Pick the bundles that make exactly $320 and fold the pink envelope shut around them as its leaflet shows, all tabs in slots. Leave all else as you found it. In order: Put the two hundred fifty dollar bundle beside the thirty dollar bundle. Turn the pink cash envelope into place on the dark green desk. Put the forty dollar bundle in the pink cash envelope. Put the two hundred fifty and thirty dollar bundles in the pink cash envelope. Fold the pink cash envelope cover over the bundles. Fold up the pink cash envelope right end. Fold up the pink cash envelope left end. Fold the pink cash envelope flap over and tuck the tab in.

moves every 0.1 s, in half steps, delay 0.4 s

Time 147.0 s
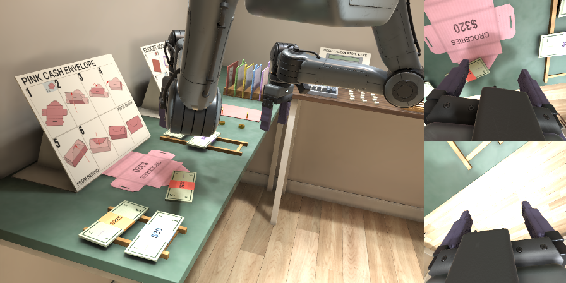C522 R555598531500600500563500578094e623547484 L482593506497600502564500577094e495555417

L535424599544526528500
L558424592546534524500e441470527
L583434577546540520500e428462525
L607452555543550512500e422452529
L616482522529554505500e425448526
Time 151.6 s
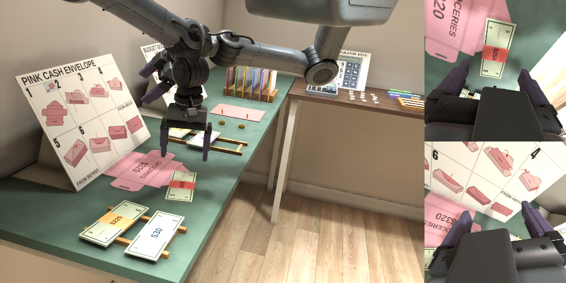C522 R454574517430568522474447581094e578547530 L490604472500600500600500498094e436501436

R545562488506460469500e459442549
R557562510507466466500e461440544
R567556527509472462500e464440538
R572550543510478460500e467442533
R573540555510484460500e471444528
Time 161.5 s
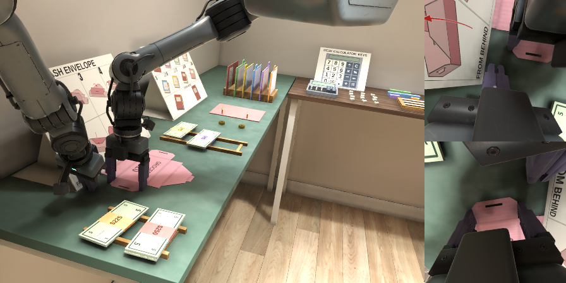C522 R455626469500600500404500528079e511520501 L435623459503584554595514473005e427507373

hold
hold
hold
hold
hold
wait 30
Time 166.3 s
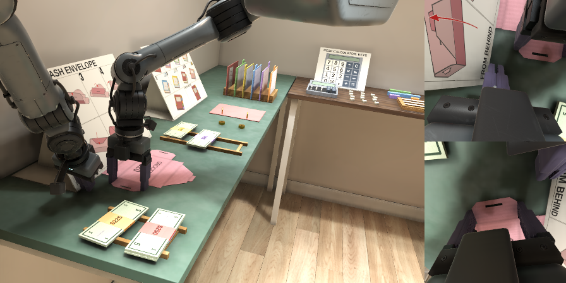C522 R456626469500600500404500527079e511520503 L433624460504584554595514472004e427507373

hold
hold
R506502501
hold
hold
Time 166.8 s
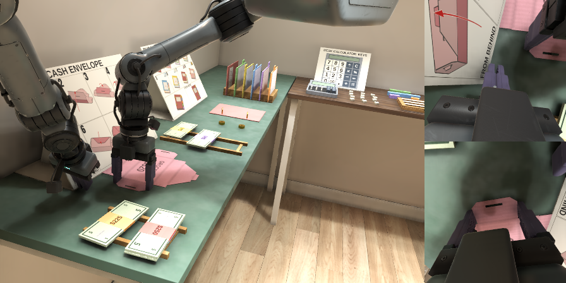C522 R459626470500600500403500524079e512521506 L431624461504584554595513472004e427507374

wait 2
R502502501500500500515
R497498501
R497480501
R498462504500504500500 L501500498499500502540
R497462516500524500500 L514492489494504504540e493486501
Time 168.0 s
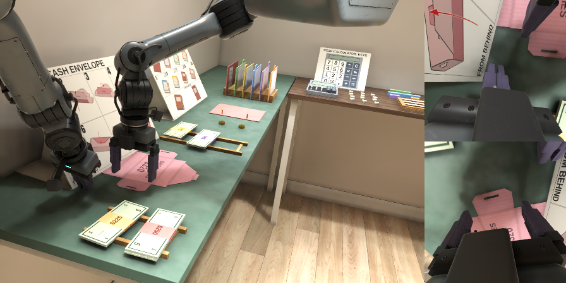C522 R459619472500600500407500536094e513519511 L433622459503586551594514470005e426506374

R498500559498582504500 L562488492449484500540
R497500556498582504500 L551492518460486501535e506516622
R496502554498584504500 L540500555478492500500e516518619
R493504552498580504500 L529508583e523520604
R486512542499558502500 L522518575497498501500
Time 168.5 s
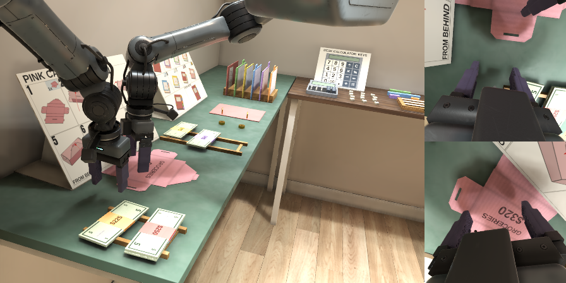C522 R458618487496600499459499591094e520523521 L450617451501599514595503470066e423502384

R477520529499532502500 L514524549
R473526514499514502500 L507532519
R474524508 L502536505
R485514504 L500530500
R495504502 L500520500500500500460
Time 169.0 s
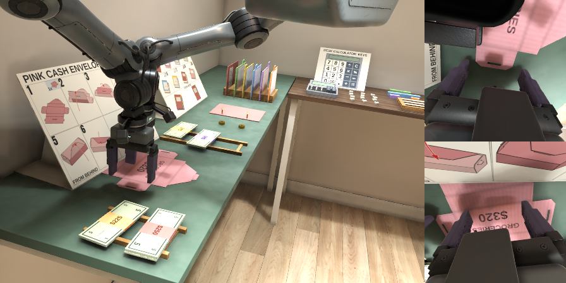C522 R455620501494600502524500597094e526527525 L459619467500600500597500476094e428507412

L500510500500500500460
L500506500500502500460
L500506500500500500460
L501506498500500500460
L501506498500500500490
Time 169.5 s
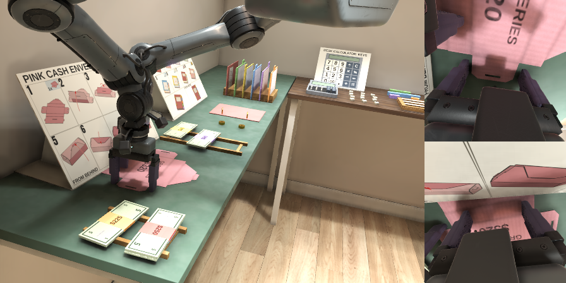C522 R451624503493600502528500596094e522526521 L459626468500600500597500476094e431512416

L501506498500500500490
L501506498500500500490
hold
hold
hold
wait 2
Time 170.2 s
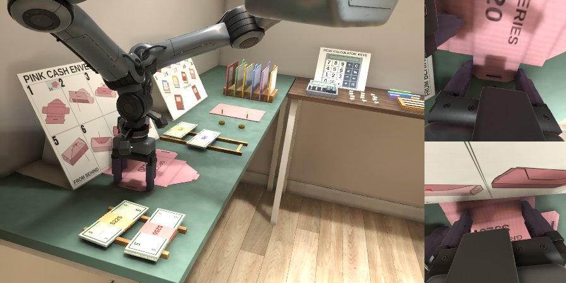C522 R451624503493600502528500596094e522526521 L459626469500600500597500475079e431512416

hold
hold
R501502498
hold
R501500498
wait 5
R492500503 L501502498
R482500505 L504500497
R478500505 L506500496
R480500506 L512498494
R477500507 L517500493
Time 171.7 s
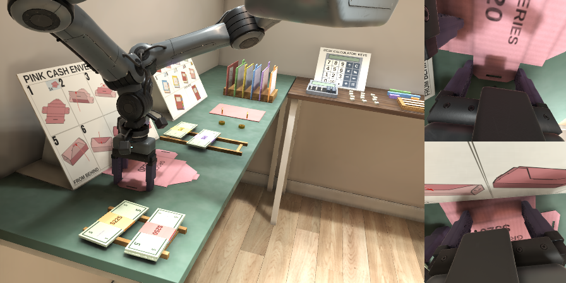C522 R451624502493600502528500596094e522526521 L459626469500600500597500475079e431512416

R477500507 L518500491
R484502506 L522500491499504497500
L529500490
L537502487498504495500
L544502483498504495500
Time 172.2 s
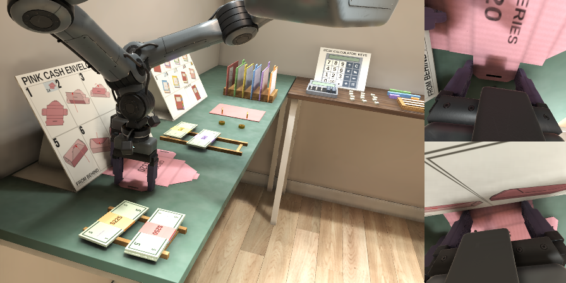C522 R446624504494600502528500596094e517523515 L460626468499600500597501478080e431513415

L549502481
L553502481497506492500e505504504
L558502481
L563502479496508489500
L567502476
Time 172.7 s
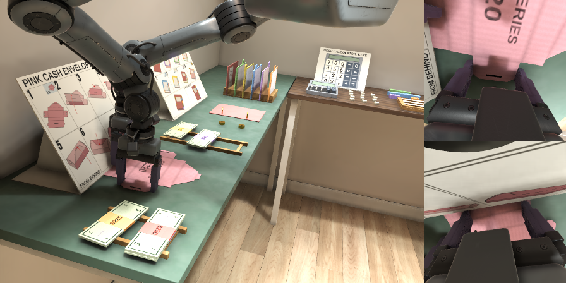C522 R446623503495600499524502597094e516522514 L462625467496600501598504481079e431513415

L569502476497508488500
L574502475497508488500
L576502474
R504502495500500500500 L504502495500500500500
hold
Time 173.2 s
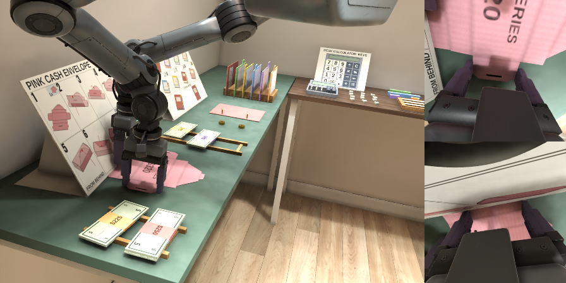C522 R448623503497600497520503598093e516522515 L466625466494600501598506483080e432514415

hold
hold
R498498504502504501500
hold
R496500503502504501500 L490500502501502503500
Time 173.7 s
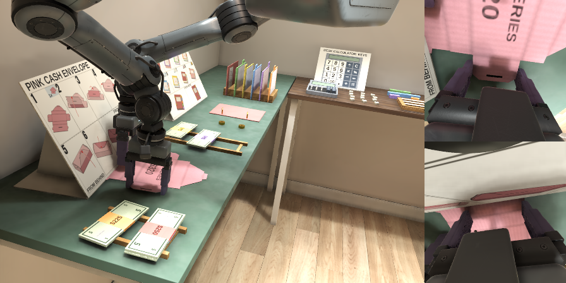C522 R449623502498600495517505598094e516522516 L468625465495600501599505484080e432515414

R493502505505506503500 L483500503500508500500
R491504505505508504500 L479500503499512497500
R491504505505508504500 L481500502499512497500
R492504507505508504500 L488500503499512497500
R491504505505508504500 L488500501500512496500
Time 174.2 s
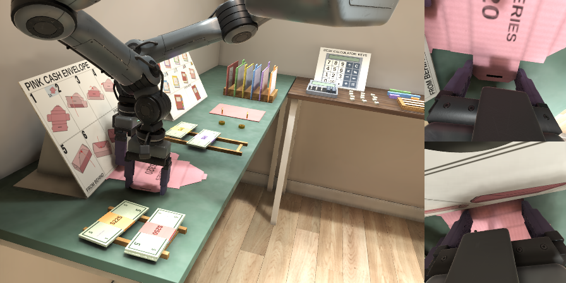C522 R448623503497600497520503598094e517522516 L467625465495600501598505482080e432515414

R489502504 L495500497500512496500
R489502504502504501500 L505500494499510497500
R488502507 L515500492500510500500
R484502506 L519500489499512497500
R482502505 L521500488
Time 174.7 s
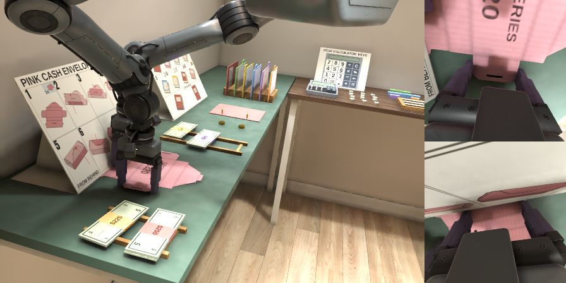C522 R446624504494600501527500596094e517523516 L462625465498600501596502473080e431513413

L523500489
L526502488
L527502486
L529500485
L529500485496512494500
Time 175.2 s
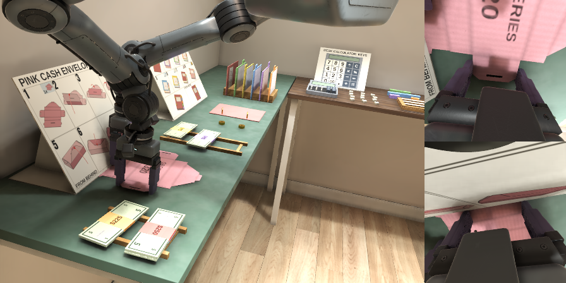C522 R445623504495600501526501596094e515522513 L462625465496600502596504473080e430512413

L532502484
L532502484
L532502484
L532502484
L534500485
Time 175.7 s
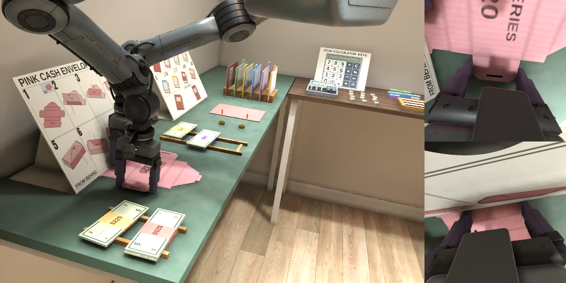C522 R445623504495600500526501597094e515522513 L462625465496600502596505473080e430513412

hold
L534502485
L534502485
hold
R486506507 L536502484e501498507
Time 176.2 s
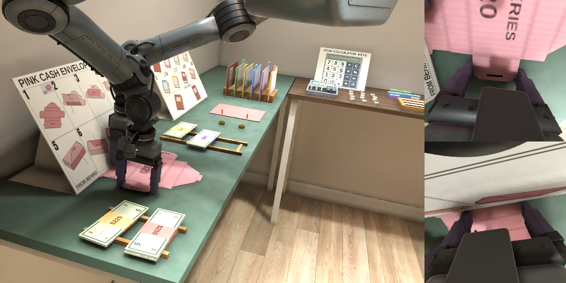C522 R445623504495600500525501597094e515522513 L463625464495600502596505472081e431513412

hold
L537502482
R486506507506510505500 L537502482
L536502484
L536502484
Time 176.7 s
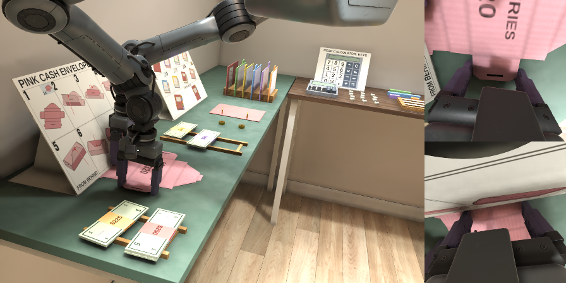C522 R445623504495600499524502597094e515522513 L463625464495600502596505472081e431513413

L539502483
L540502481
L540502481
R484508506
L540502481
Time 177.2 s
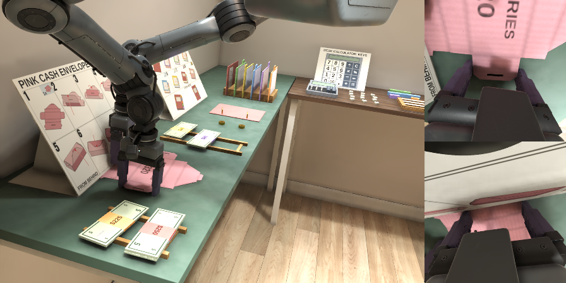C522 R445623504495600499523502597094e515522514 L464625463495600502596506472081e431513413

hold
hold
hold
L537502487495504491500
L538502489495498491500
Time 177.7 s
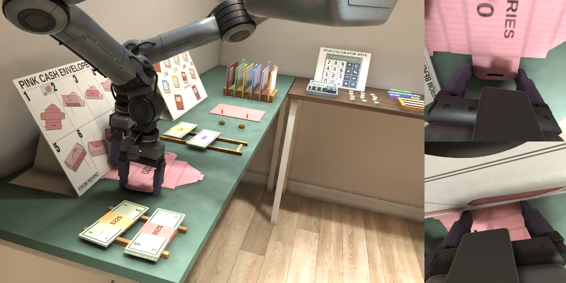C522 R446623504496600499523502597094e516522514 L464625463495600502596506472082e431513413

L537502493498492490500
L535502497498488490500
L534502499498486490500
L531502499500486491500
L531500499500488491500
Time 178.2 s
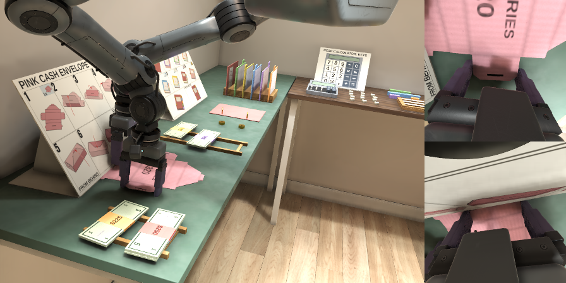C522 R446623504496600499523502597094e516522514 L465625463495600501596505474082e431513413

L530500501499486493500
L531502504499484493500
L531502506500482491500
L528500507500478491500
L525500508501478494500
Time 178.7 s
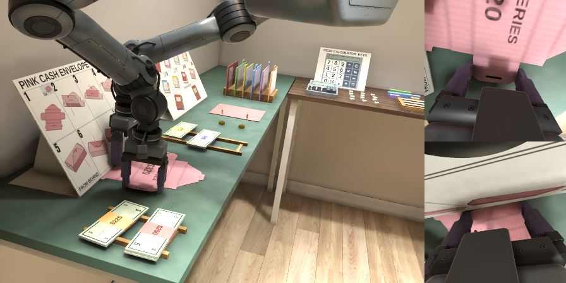C522 R446623504496600499523502597094e516522514 L466625465495600501599505487080e432515413

L524502505501482494500
hold
hold
hold
L527502504501490494500
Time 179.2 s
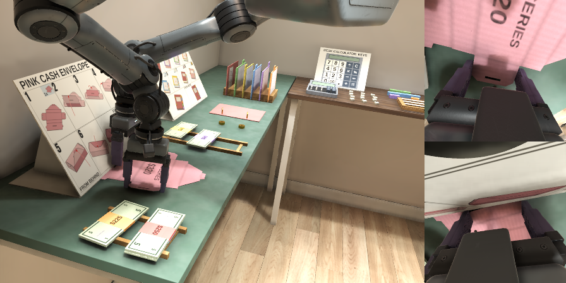C522 R446623504496600499523502597094e516522514 L467625466496600500600504498081e433516415

L532500507501488494500
L536500508501488494500
L541502511502488492500
L541502511502488492500
L544502510502486492500e510508511
L546502511503486490500
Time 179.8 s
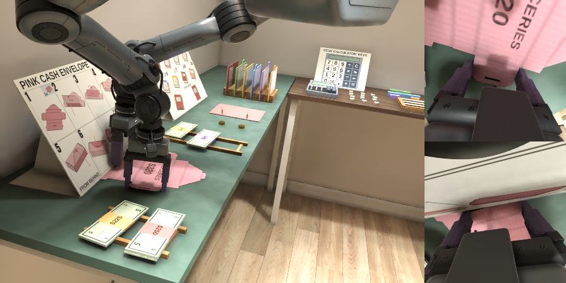C522 R446623503496600499523502597094e516522514 L468625467495600499600505502082e434517415

L547502513503484490500
L547502513502484492500
L549502514503482490500
L531500510501482494490
L522500506500486496490
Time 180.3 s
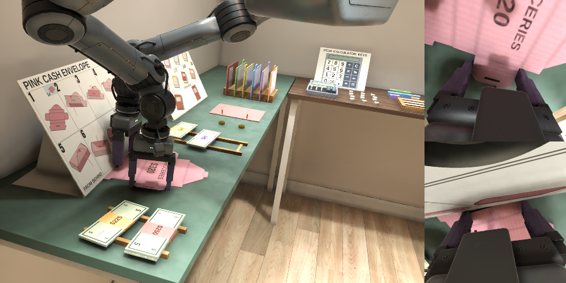C522 R447623503497600498521503598093e516522514 L470625468495600500600505507083e435518418

L523500509500488496490
L523500509500488496500
L522500506500490496500
L520500505499492497500
L516500503499494497500
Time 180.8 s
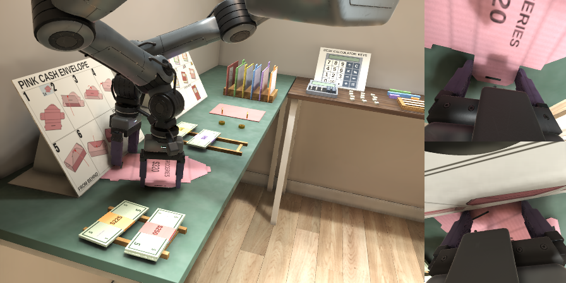C522 R446623504495600499524502597094e515522513 L476625471497600500599503517080e438520420

L513500500
hold
hold
hold
hold
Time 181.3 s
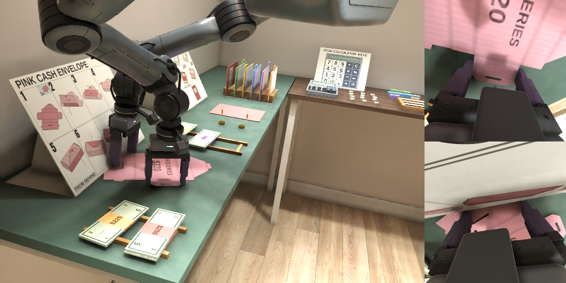C522 R445623504495600500525501597094e515522513 L479625474497600500597503524080e440522422

hold
hold
hold
hold
hold
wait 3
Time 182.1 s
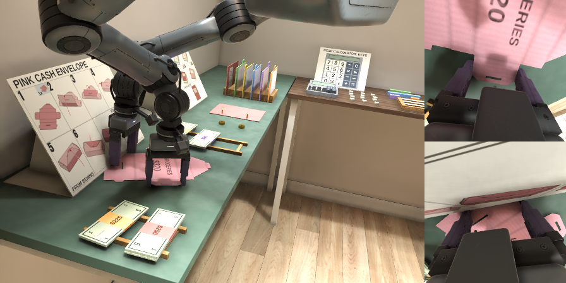C522 R445624505494600501526501597094e515522513 L479625474497600500597503524079e440522422

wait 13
L513500491
L516500485499504497500
L519502483
L524502483497504496500
L528500483
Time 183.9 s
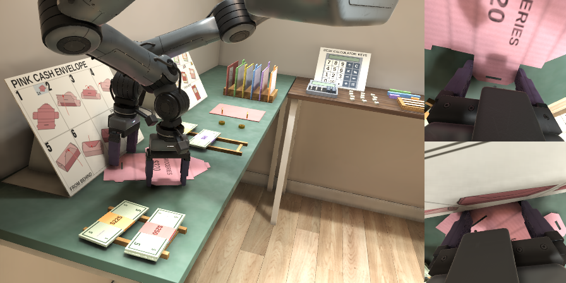C522 R444624505494600501527500596094e515522513 L479625474497600500597502526079e440522421

L530500479496504494500
L531502477496506494500
L533502478
L535502477496506494500
L535502477497508492500
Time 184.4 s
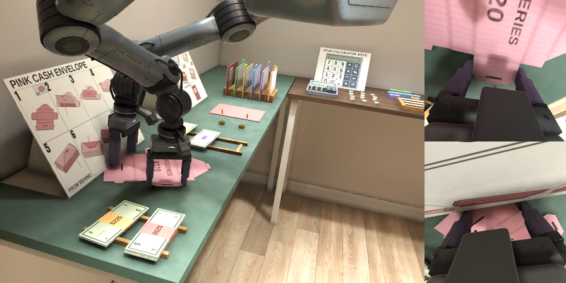C522 R445623505494600501526501597094e515522513 L480625472496600501597504525079e440523420

L533500478
hold
hold
hold
hold
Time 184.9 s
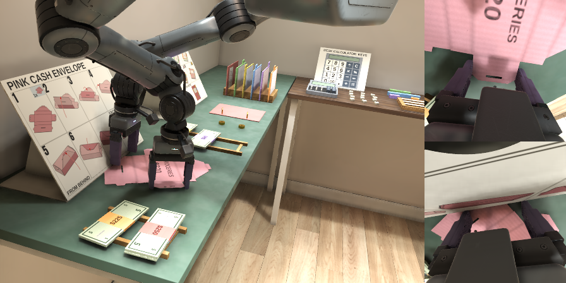C522 R445623504495600500526501597094e515522513 L482625470495600501597504524080e440523419

hold
hold
hold
hold
hold
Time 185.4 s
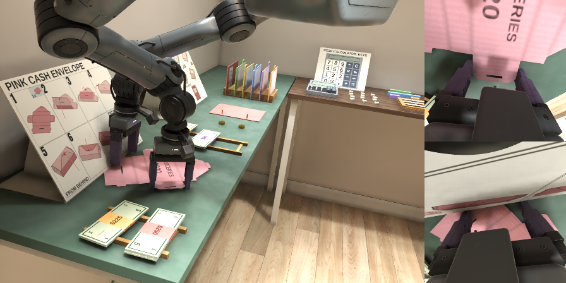C522 R445623504495600500526501597094e515522513 L482625469496600502597504524080e440523419

hold
hold
hold
hold
hold
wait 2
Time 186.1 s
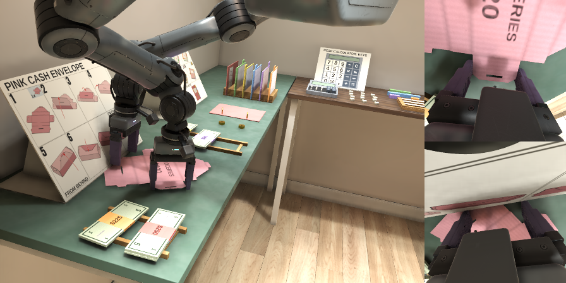C522 R445623505495600501526501597094e515522513 L483625469496600502597503524080e440523418

hold
hold
hold
hold
hold
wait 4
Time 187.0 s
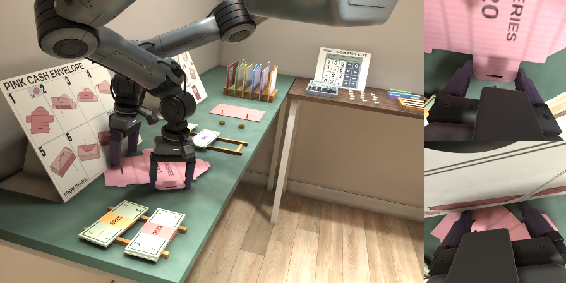C522 R445623505495600501526501597094e515522513 L483625469496600501597503524080e440523418

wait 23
L527502495496500494500
L532502502496492494500
L534500507498486495500
L535500510498482495500e516510519
L532500511498482495500
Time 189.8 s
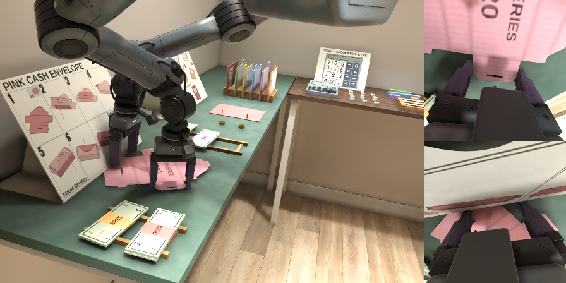C522 R445623505495600501526500596094e515522513 L483625469496600501597503525080e440523418

L532500513498480495500
L528500511498480495500
L527500513498480495500
L525500512498478495500
L525500512498478495500
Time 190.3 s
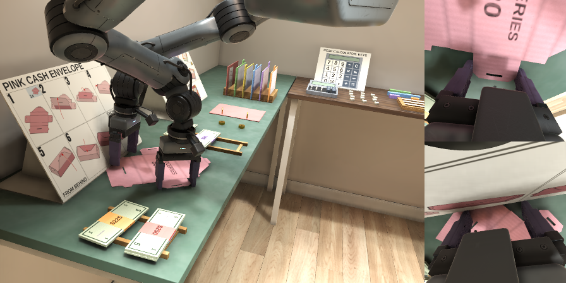C522 R445623504495600501526501596094e515522513 L486625473496600500593503537079e443525423

L525500512498480495500
L525500512500482496500
L524500514500482496500
L524502514498484495500
L526500515497484496500
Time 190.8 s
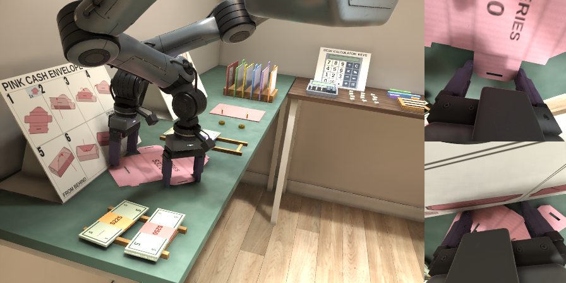C522 R445623504494600501526501597094e515522513 L490625478497600500586503551079e447528426

L524500514499484497500
L524500514500484496500
L524500514499484493500
L526500510499486493500
L524500505500488496500
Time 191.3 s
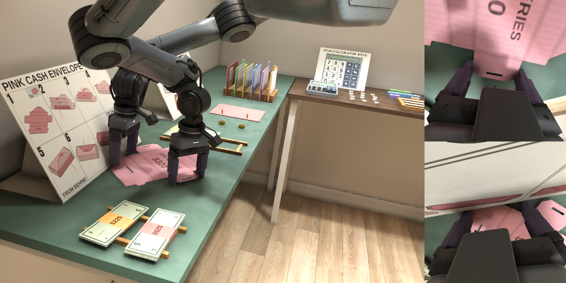C522 R445623504494600501526501597094e515522513 L492625483497600499579503561079e451529430

L525500503500488496500
L527500504500486496500
L528500507501486494500
L529500505499488493500
L528500502499490493500
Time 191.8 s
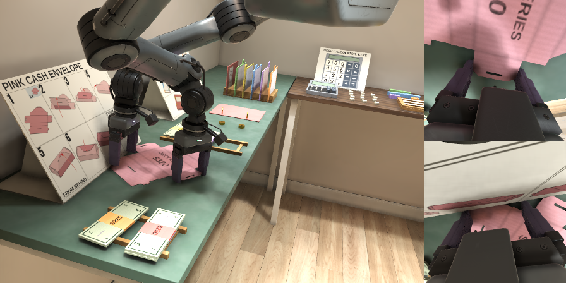C522 R445623504494600501526501597094e515522513 L494625486497600499574503567079e454530432

hold
hold
hold
hold
hold
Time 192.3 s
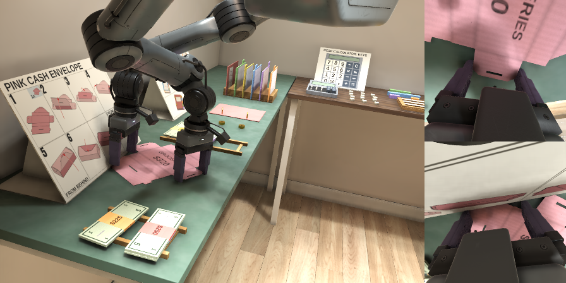C522 R445623504495600500525501597094e515522513 L495625488496600499571503570080e455530433

hold
hold
hold
hold
hold
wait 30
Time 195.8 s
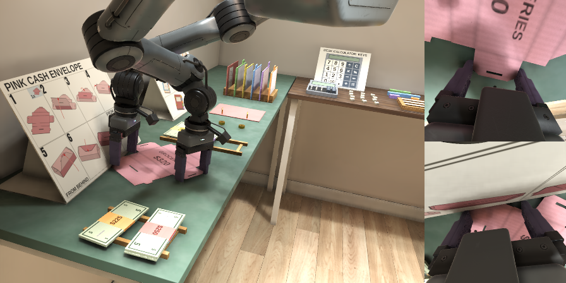C522 R445623504495600500525501597094e515522513 L496625488497600500570502571080e456531433

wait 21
L522500491498502495500e503498504
L525500490498508495500
L527500491498508495500
L529500490498504495500
L531500491
L536500490497502492500
L538500489
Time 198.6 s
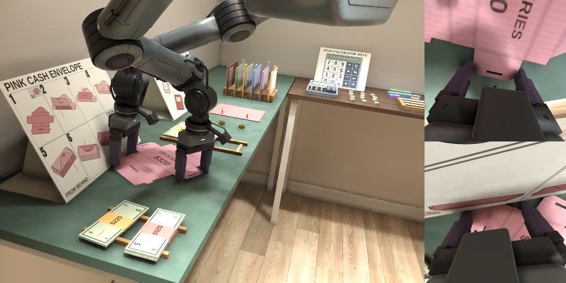C522 R445623504495600500525501597094e515522513 L496625488496600500572503569079e455530434

L543500489
L545500490
L547500489
L549500490
L549502490
